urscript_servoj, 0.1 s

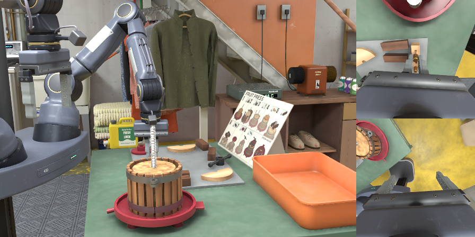R joints -40 3 -43 99 -19 78 1, 380 -300 1154, 0 0 -100, 0 -100 0, 110. L joints 14 38 21 117 -54 42 -19, 400 185 896, 0 1 -100, -93 -38 0, 14. Torso joints 569. Base. Camera 929 -1017 1314, -33 92 -22, 94 34 -2
servoj([-0.7061, 0.0483, -0.7489, 1.7318, -0.3237, 1.3697, 0.0216]) # right
rq_move(0) # right
servoj([0.2458, 0.6622, 0.3640, 2.0465, -0.9490, 0.7353, -0.3292]) # left
rq_move(223) # left
set_torso([0.569])
set_base([0.000, 0.000, 0.0000])

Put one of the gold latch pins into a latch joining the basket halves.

servoj([-0.7054, 0.0494, -0.7493, 1.7313, -0.3230, 1.3693, 0.0207]) # right
servoj([0.2072, 0.5926, 0.4321, 2.0268, -0.8414, 0.8356, -0.3558]) # left
rq_move(255) # left
set_base([0.000, 0.000, -0.0003])
